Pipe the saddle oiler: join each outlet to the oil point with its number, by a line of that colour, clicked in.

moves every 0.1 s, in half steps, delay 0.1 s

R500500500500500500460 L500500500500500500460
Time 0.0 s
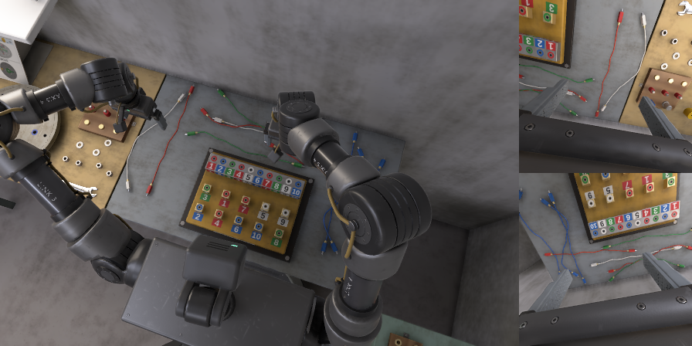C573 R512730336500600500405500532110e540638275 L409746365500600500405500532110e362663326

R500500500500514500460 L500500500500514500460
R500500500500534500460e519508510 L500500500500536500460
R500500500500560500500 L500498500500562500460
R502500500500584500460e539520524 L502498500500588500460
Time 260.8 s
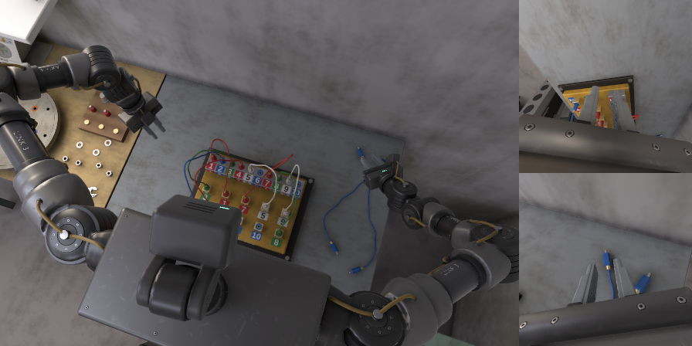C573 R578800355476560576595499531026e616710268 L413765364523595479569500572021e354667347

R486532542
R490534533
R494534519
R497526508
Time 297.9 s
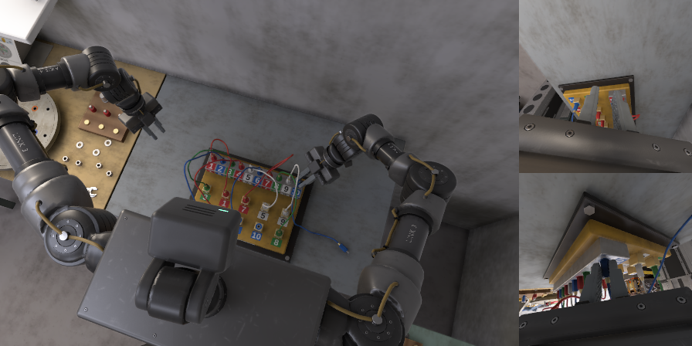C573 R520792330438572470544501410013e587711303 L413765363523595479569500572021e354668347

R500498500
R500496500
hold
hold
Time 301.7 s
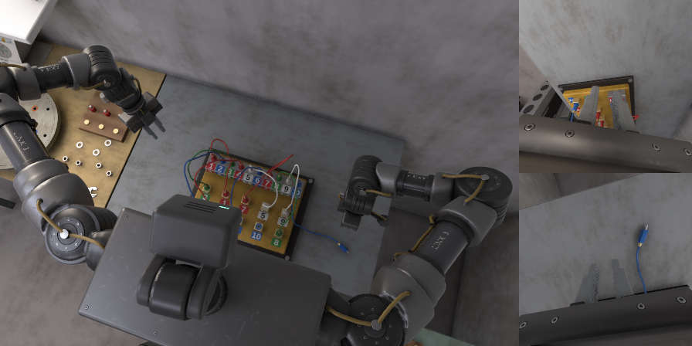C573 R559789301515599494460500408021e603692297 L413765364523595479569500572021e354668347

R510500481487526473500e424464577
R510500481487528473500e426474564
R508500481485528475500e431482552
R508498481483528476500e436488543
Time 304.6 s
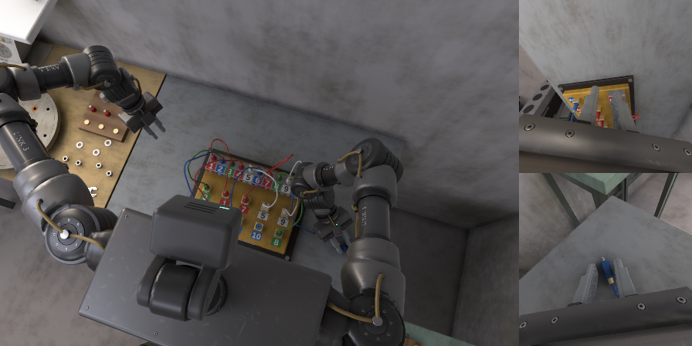C573 R556809280541568440417500444026e558710316 L413765364523595479569500572021e354668347

R500504500
hold
hold
R500504500500500502474
hold
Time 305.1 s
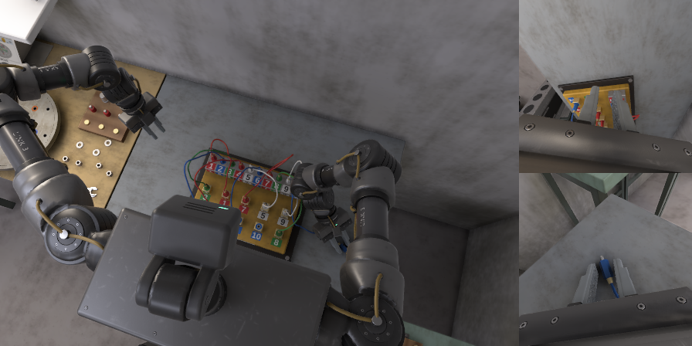C573 R556809280542568439417500444026e558710316 L413765364523595479569500572021e354668347

R500504500502500500500
hold
hold
hold
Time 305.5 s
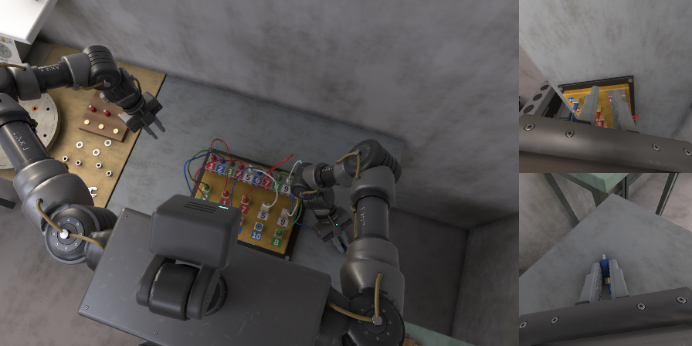C573 R556809280542568440418501443013e557710316 L413765364523595479569500572021e354668347

R498496498500500502500
R498486498e505484506
R500468500e509470511
R500456500502500502500
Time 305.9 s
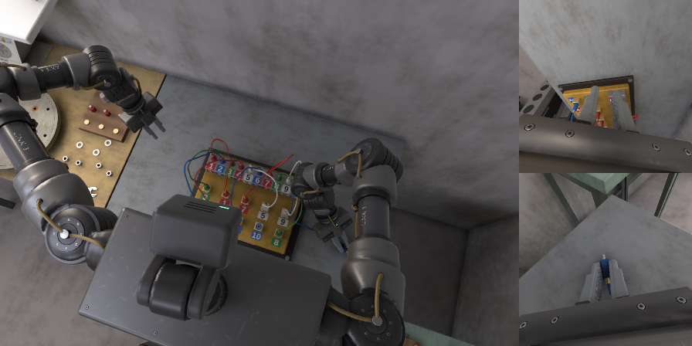C573 R556807280541568440418500443013e558707317 L413765364523595479569500572021e354668347

R498452502507498505500
R498454502511496509500
R498464504517492512500
R499472508524490518500
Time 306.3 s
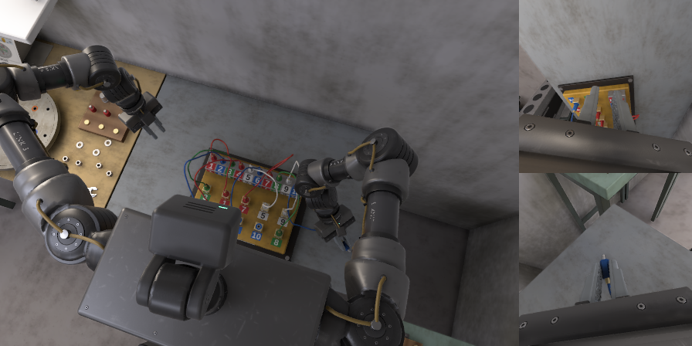C573 R555797281539577449420500440013e566698318 L413765364523595479569500572021e354668347

R495478509528490521500
R495478509529490523500e563464483
R495480509527488525500e569478472
R495480511527488525500e571480468
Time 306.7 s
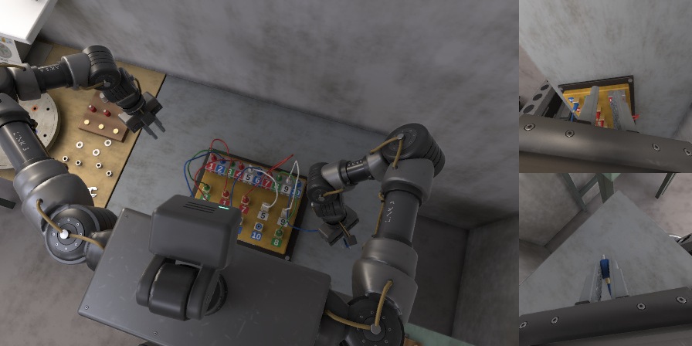C573 R554793283529590466424500435013e578691315 L413765364523595479569500572021e354668347

R495480511527488525500e571478466
R495480509527490525500e574488456
R495480509527490525500e582498443
R495480509525488527500e587502428
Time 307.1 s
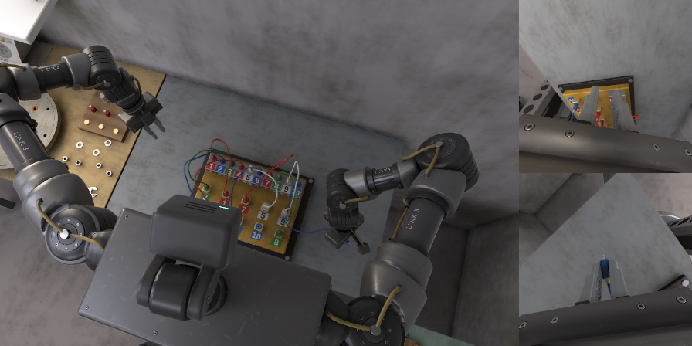C573 R553788285512599489431500428013e594688306 L413765364523595479569500572021e354668347

R493480511525488527500e591508416
R493480511525488527500e594518397
R495480509525490527500e592516383
R495480507525490529500e589508370
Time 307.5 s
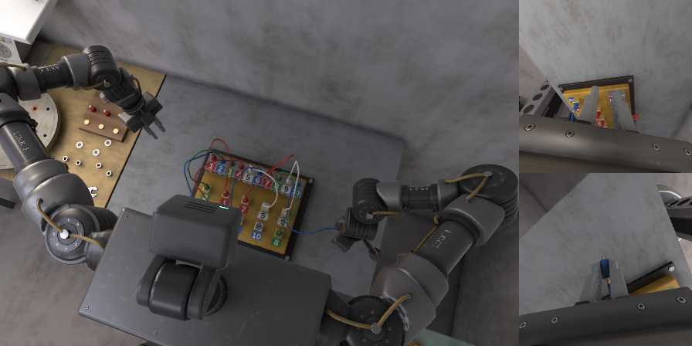C573 R552784287495600504436500423013e612690287 L413765364523595479569500572021e354668347

R488482501523490530500
R481482494524490532500
R472486481524492532500
R464488468524496532500
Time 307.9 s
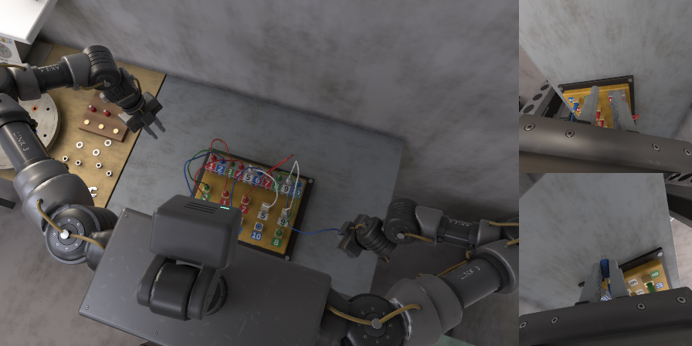C573 R548781286473594519442500419013e625693259 L413765364523595479569500572021e354668347

R455490455524498534500
R448492451524498534500
R439494456521502530500
R430498467519506526500
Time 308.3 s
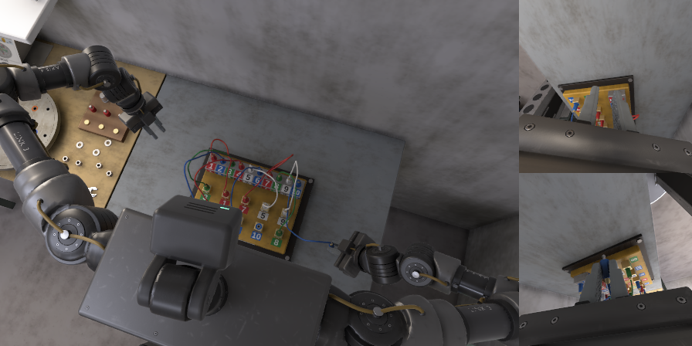C573 R538779277454582533442500419013e628699233 L413765364523595479569500572021e354668347

R415504481516512522500
R403510494514518519500
R394512505509524513500e426638490
R393512516507528509500e400654483
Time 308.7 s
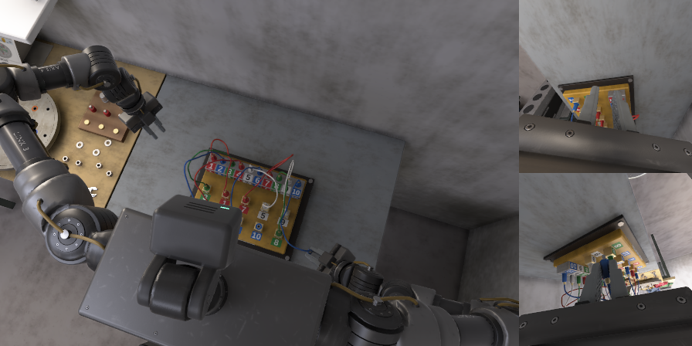C573 R521781276449573546433501426013e619719228 L413765364523595479569500572021e354668347

R393508532505530506500
R400504545502530502500
R406502556498530498500
R416504559496530498500
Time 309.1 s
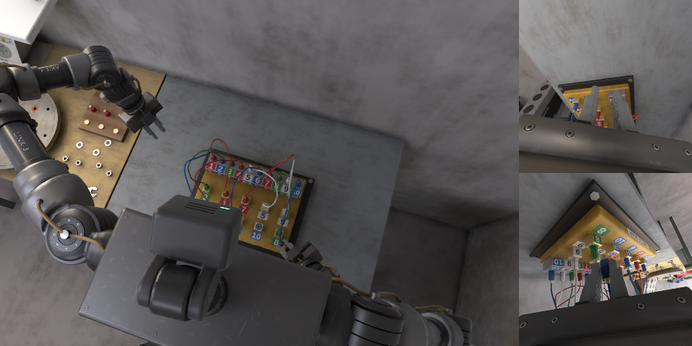C573 R501782284459571557420501440013e589750221 L413765364522595479569500572021e354668347

R431510554496524498500
R449520546496518498500
R464526538e443522528
R477528529e501508548
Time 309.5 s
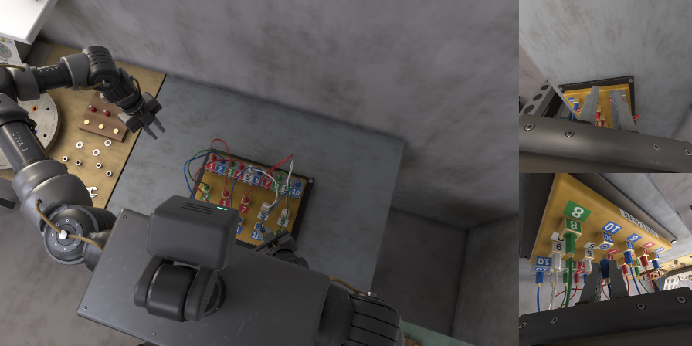C573 R490786293467573559413501451013e561762217 L413765364523595479569500572021e354668347

R490522521
R493514513
hold
hold
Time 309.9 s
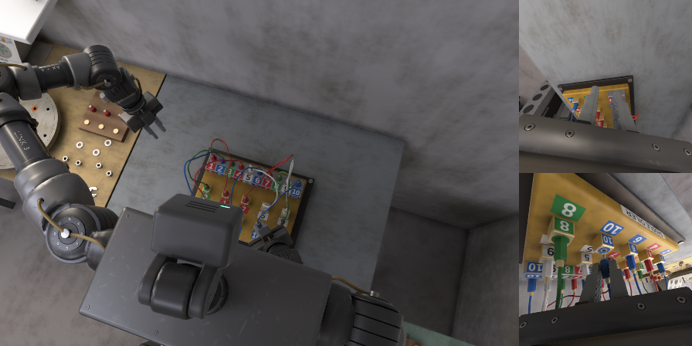C573 R488789297467573559413500451013e564762223 L413765364522595479569500572021e354668347

hold
hold
hold
R502506500
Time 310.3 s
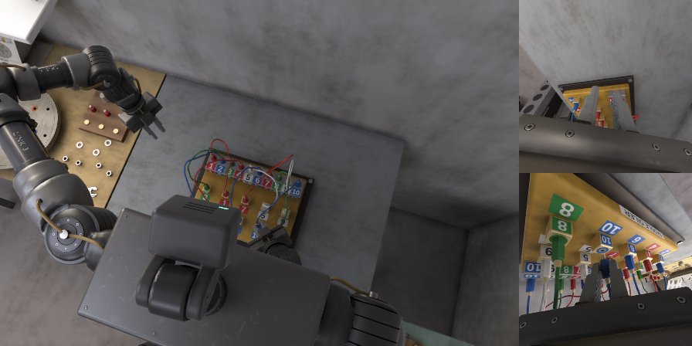C573 R488789297467573559413500451013e564762223 L413765364523595479569500572021e354668347

R500510500
R500512500
R500512500
R500514500
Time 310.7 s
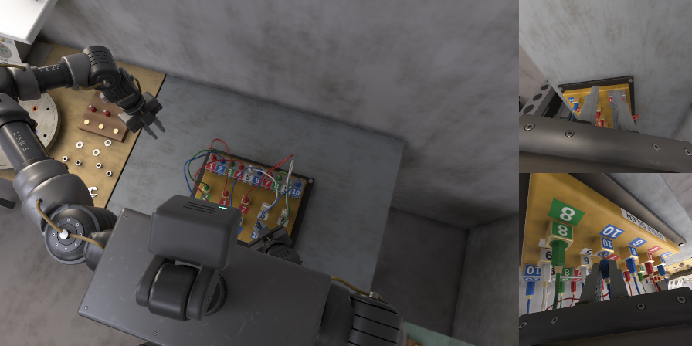C573 R488792297467573560413500451013e566761224 L413765364523595479569500572021e354668347

R500516498
hold
hold
R502508500
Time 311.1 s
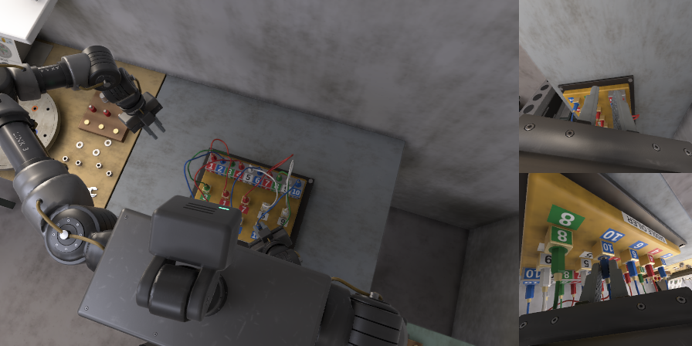C573 R488792297466572560413500451013e568761225 L413765364523595479569500572021e354668347

hold
hold
R502512500
R502516500
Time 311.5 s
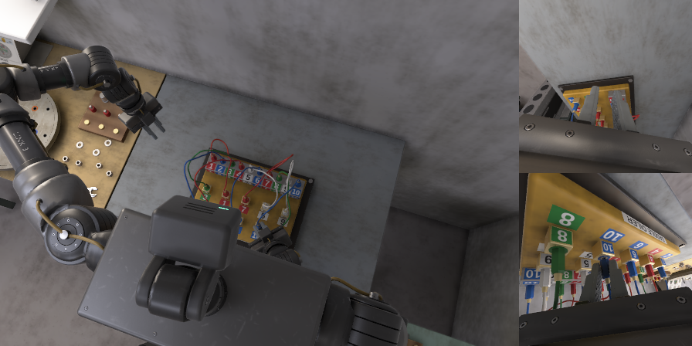C573 R488793297466572560413500451013e568761225 L413765364523595479569500572021e354668347

R502520500
R502522500
hold
R502520500
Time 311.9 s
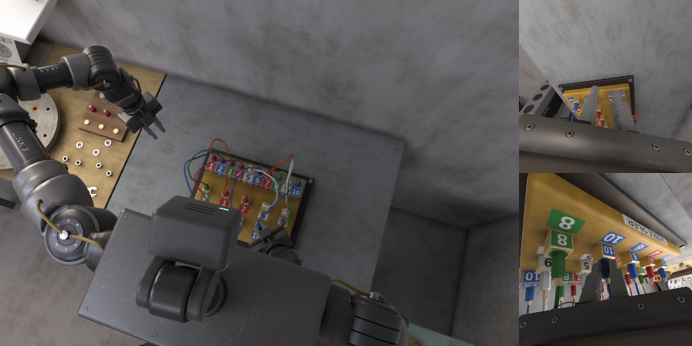C573 R488794297466572561413500451013e569760225 L413765363523595479569500572021e354668347

hold
hold
R502508500
R502498500
R502496500
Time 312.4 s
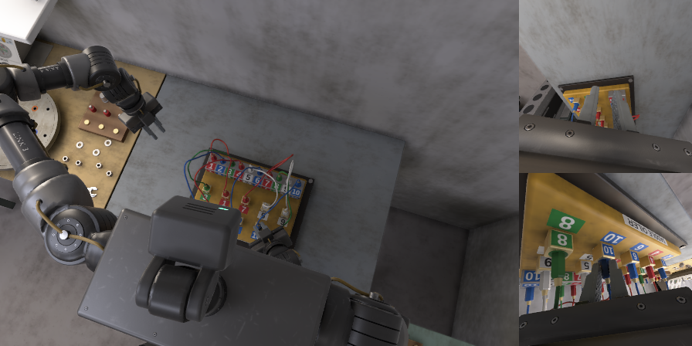C573 R488794297466573560413500451013e568761225 L413765364523595479569500572021e354668347

hold
R502496500
hold
hold
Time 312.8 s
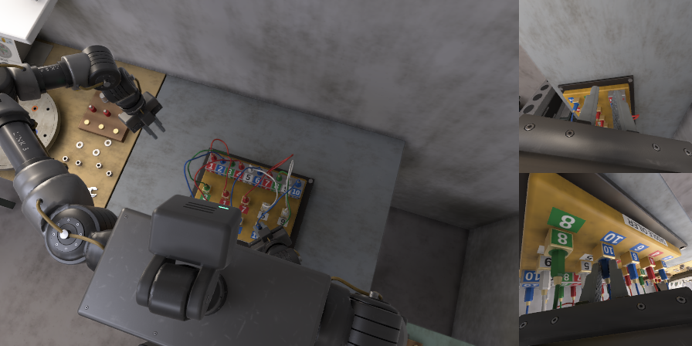C573 R488794297467573559413500451013e568761225 L413765364523595479569500572021e354668347

R502498500502500500510
R502500500502500500508
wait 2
R500502500
hold
